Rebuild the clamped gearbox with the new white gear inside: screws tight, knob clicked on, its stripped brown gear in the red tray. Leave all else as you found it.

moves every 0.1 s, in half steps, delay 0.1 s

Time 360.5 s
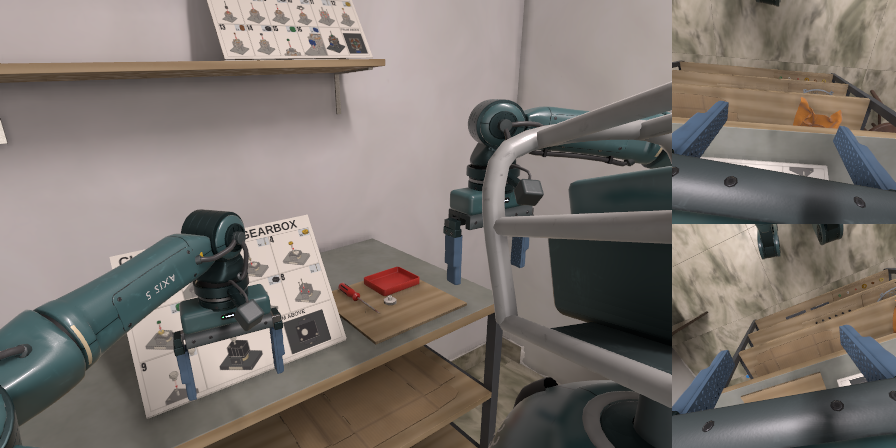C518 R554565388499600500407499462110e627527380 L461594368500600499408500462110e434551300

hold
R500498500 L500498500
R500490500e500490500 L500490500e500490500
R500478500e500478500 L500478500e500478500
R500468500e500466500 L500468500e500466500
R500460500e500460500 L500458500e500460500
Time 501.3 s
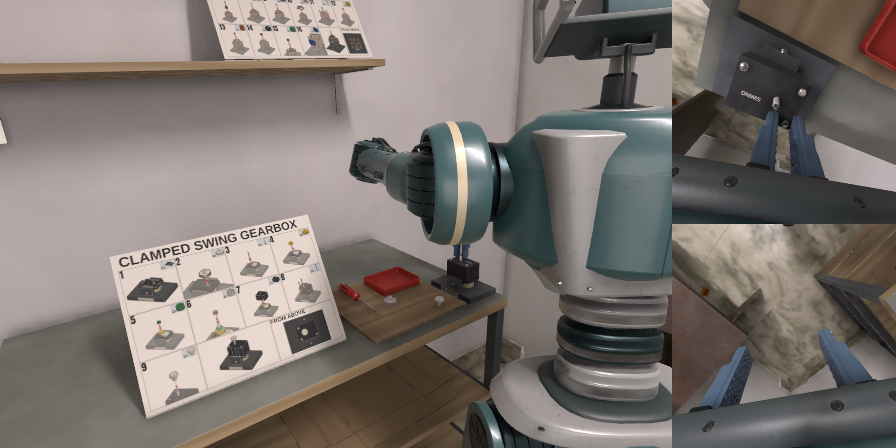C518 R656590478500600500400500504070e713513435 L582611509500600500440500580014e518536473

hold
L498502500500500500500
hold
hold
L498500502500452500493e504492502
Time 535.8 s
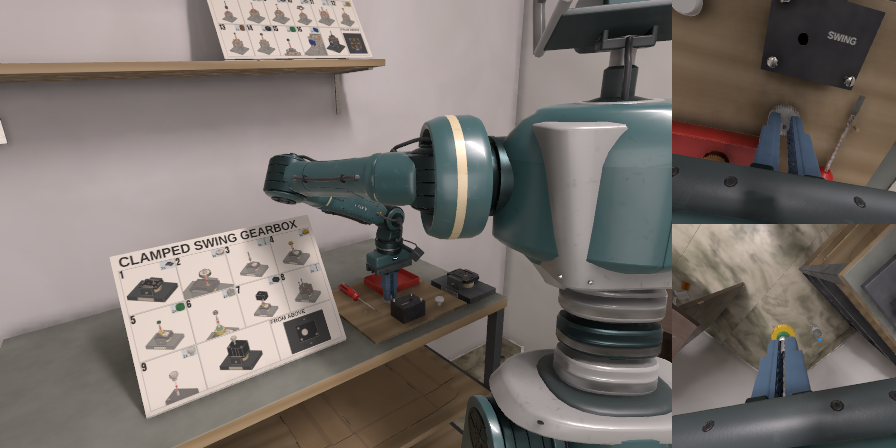C518 R633601497500600500400500504005e690517458 L529624485500600500414500449010e475536444

L527420506
L553428512
Re498500500 L575450517e544478551
L592474521
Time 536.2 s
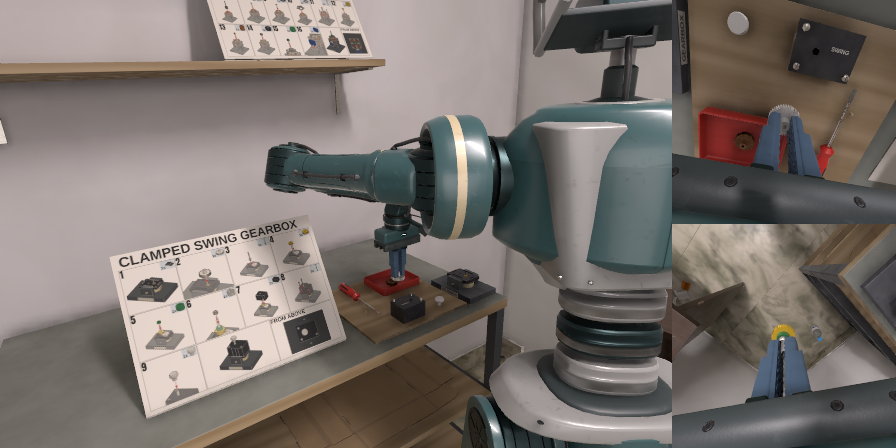C518 R633601497500600500400500504005e690517458 L539610487500600501414500449010e479531449

L596490523
L600498523
L598500523
L600500523
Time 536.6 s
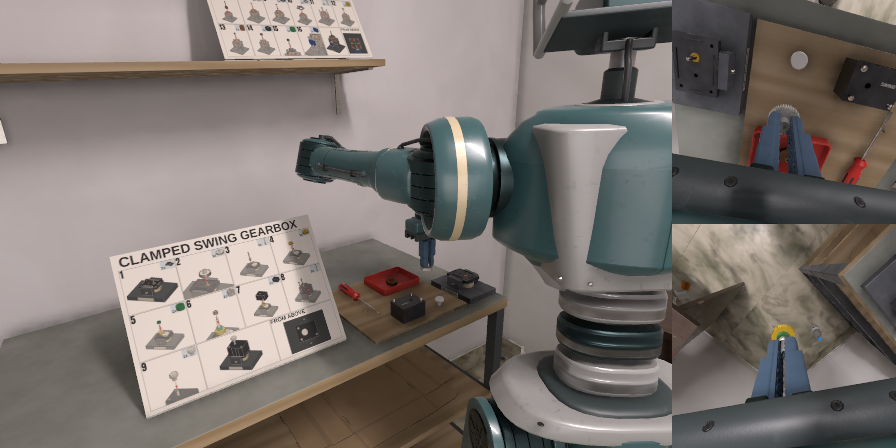C518 R633601497500600500400500504005e690517458 L560609493500600500414500449010e494532463

L598500523
L592502521e583500538
L580504518e576502529
L553514514
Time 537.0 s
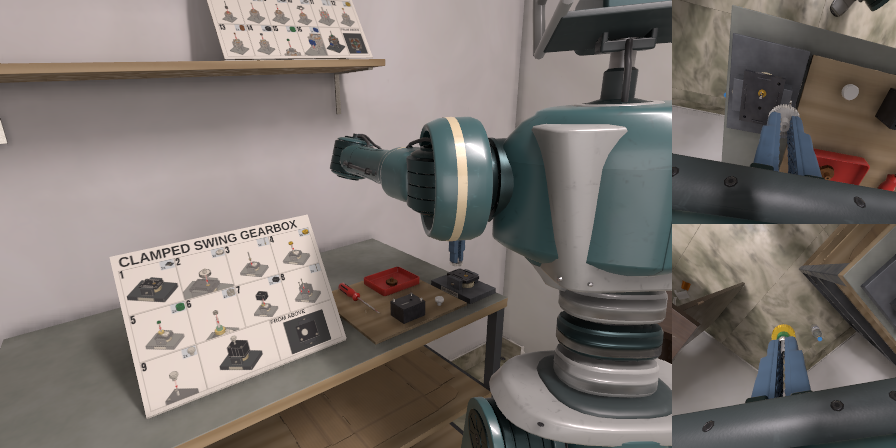C518 R633601497500600500400500504005e690517458 L579609497500600500414500449010e512533471

L529522506
L508518501
hold
hold
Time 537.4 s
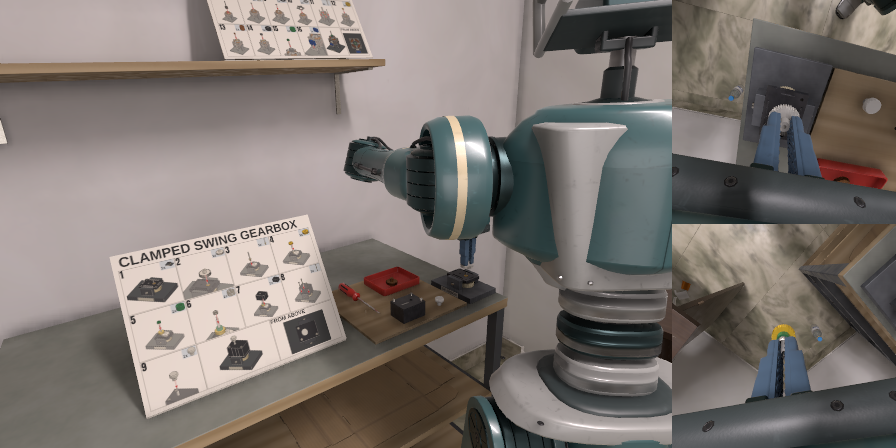C518 R633601497500600500400500504005e690517458 L583612498500600500414500449010e516535472

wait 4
L500504502
L500508502
L500512500
L500512500
